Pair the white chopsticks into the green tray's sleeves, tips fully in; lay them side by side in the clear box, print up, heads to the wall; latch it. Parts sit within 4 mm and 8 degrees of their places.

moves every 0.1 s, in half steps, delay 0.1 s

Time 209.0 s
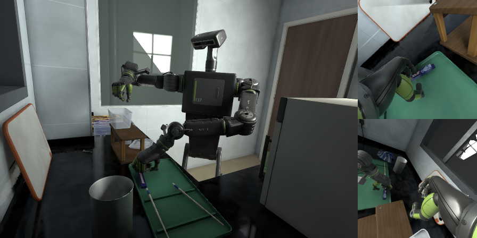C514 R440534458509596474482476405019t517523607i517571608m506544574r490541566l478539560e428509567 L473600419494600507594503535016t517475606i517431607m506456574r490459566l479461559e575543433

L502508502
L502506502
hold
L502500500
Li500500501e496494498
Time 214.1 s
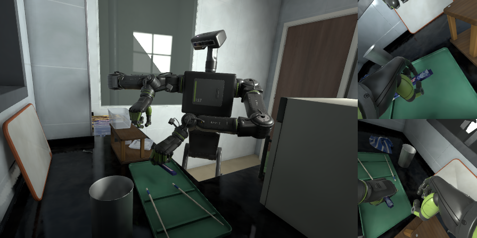C514 R470558429511599492455497411007t517531606i518563607m506543574r490541566l478539560e415513508 L491592423488599498576511564008t518470607i518438608m506456565r490458558l478459553e590544429

R564552439512518497500 L607488507483442510500
R564550439512518497500 L607488507483440508500
R566548439512518497500 L607488507483440506500
R566550439512518497500 L599490506482446504500e526526521
R566550439512518495500 L563494503488466501500
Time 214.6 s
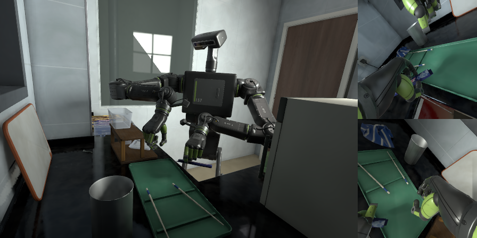C514 R488572412514599502441510420007t517531606i518563607m506543574r490541566l478539560e429521476 L519588423485596475529529591009t518470607i518438608m506455564r490457556l478458551e607556436

R566550437512518495500
R564550437512516497500e583522433 L502502502
R566550437512518497500
R566548439510518495500
R560550443510516495500
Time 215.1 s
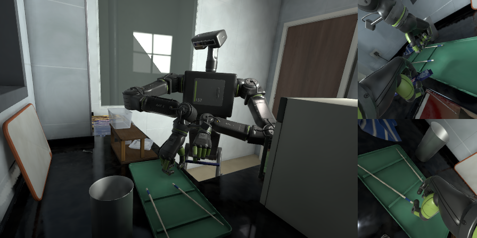C514 R508588394520597512428523435007t517531606i518563607m506543574r490541566l478539560e457530453 L525588423488595470520532593009t518470607i518438608m506455564r490457556l478458551e609557437

R540550462506510497500
R518548482502504498500
R506532495
R502516500498502500500
R498504500
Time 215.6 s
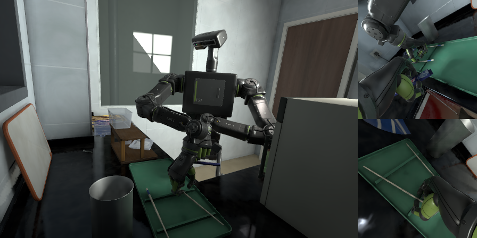C514 R514599388522596514425526439007t517531606i518563607m506543574r490541566l478539560e468535451 L525588423488595470520532593009t518470607i518438608m506455564r490457556l478458551e609557437

hold
R500498502
hold
R500498502
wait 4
R498498502 L500500502
hold
hold
